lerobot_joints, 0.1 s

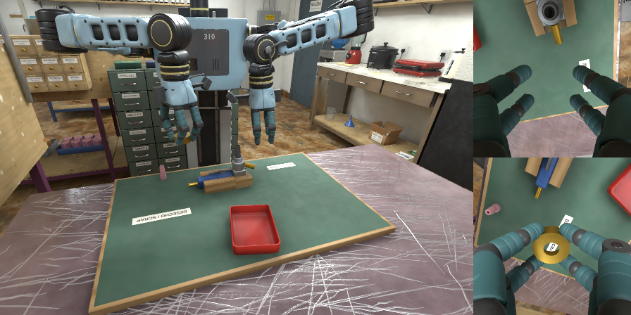R joints 96 18 -91 91 -84 90 -150, 459 -9 204, -1 2 -100, 74 67 1, 15, tips 20 -16 129, 19 15 130, -19 14 129, -19 -16 130. L joints 118 53 -119 129 97 -81 70, 369 196 171, 0 10 -100, -100 0 0, 42, tips 19 29 131, 19 -29 131, -19 -29 131, -19 29 131. Torso joints 682. Base. Camera 1004 107 435, -88 2 -47, 2 100 1
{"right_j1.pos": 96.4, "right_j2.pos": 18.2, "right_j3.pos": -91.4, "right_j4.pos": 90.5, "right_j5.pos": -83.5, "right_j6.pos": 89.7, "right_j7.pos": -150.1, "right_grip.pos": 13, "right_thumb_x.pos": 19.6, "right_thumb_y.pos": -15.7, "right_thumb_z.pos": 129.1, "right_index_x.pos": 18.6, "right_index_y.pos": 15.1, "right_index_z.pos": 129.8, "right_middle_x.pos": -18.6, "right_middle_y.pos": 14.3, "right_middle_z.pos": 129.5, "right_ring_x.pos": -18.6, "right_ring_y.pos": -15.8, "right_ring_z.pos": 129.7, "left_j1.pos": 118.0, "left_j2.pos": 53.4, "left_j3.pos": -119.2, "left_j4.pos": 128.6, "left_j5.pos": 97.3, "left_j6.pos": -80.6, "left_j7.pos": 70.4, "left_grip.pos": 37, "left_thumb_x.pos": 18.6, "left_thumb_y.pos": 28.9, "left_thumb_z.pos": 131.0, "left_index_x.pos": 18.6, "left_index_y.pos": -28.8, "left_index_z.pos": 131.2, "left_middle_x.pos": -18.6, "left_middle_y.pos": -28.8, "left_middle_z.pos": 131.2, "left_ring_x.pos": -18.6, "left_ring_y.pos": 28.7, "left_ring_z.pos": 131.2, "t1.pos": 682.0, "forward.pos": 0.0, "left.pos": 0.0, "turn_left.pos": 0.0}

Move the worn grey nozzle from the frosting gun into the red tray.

{"right_j1.pos": 96.9, "right_j2.pos": 24.8, "right_j3.pos": -92.6, "right_j4.pos": 88.0, "right_j5.pos": -83.7, "right_j6.pos": 90.8, "right_j7.pos": -138.9, "right_grip.pos": 0, "right_thumb_x.pos": 17.6, "right_thumb_y.pos": 6.0, "right_thumb_z.pos": 118.2, "right_index_x.pos": 20.6, "right_index_y.pos": -22.6, "right_index_z.pos": 103.0, "right_middle_x.pos": -16.6, "right_middle_y.pos": -20.7, "right_middle_z.pos": 107.5, "right_ring_x.pos": -16.6, "right_ring_y.pos": 22.2, "right_ring_z.pos": 103.8, "left_j1.pos": 115.2, "left_j2.pos": 43.2, "left_j3.pos": -118.1, "left_j4.pos": 125.9, "left_j5.pos": 97.9, "left_j6.pos": -76.0, "left_j7.pos": 77.1, "left_grip.pos": 37, "left_thumb_x.pos": 18.6, "left_thumb_y.pos": 28.2, "left_thumb_z.pos": 130.5, "left_index_x.pos": 18.6, "left_index_y.pos": -29.3, "left_index_z.pos": 130.6, "left_middle_x.pos": -18.6, "left_middle_y.pos": -29.3, "left_middle_z.pos": 130.6, "left_ring_x.pos": -18.6, "left_ring_y.pos": 29.3, "left_ring_z.pos": 130.6, "t1.pos": 681.3, "forward.pos": 0.0, "left.pos": 0.0, "turn_left.pos": 0.0}
